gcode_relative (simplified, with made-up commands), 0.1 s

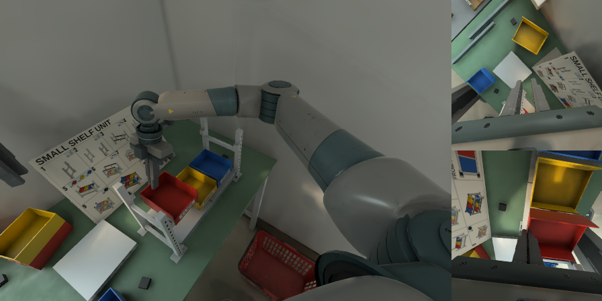R 564 16 182, -14 22 -96, -85 -52 1, 2. L 585 279 347, 0 0 -100, 100 0 0, 22. Base. Head -26 45. Camera 130 -34 703, 64 -31 -71, -44 -90 0

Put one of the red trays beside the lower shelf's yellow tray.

T1 G91 G1 X0.0 Y0.0 Z0.0 A0.0 B0.0 C0.0 S0.3
